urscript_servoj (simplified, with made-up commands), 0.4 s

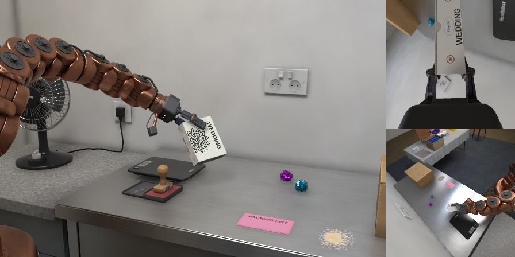R joints -11 10 -27 18 -15 15 41, 690 283 1067, 80 -27 -53, -10 81 -57, 37. Torso joints 562. Camera 218 -911 1361, 35 91 -23, 93 -36 0
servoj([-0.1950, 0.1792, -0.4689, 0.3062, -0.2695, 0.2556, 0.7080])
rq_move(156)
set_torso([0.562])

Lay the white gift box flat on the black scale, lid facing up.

servoj([-0.3324, 0.1690, -0.4936, 0.3369, -0.2542, 0.2221, 0.5703])
rq_move(163)
